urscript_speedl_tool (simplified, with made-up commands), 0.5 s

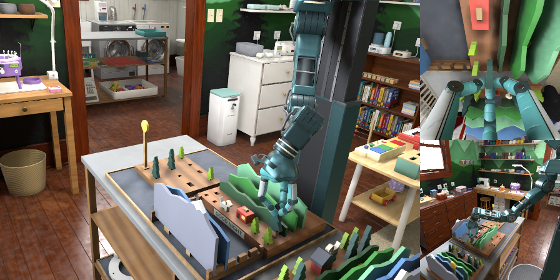R 217 519 790, 12 98 -16, 99 -10 11, 3, tips 0 -13 151, 10 6 151, -3 2 148. Base. Camera 645, 3 39 92, 100 -6 0

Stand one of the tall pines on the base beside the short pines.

speedl(in_tool([-0.006, 0.005, 0.008, 0.11, 0.14, 0.00]), a=5)
rq_move(245)
set_thumb([0.000, 0.004, -0.004])
set_index([-0.002, -0.002, -0.006])
set_middle([0.006, -0.002, -0.007])
set_base([0.000, 0.000, 0.000])
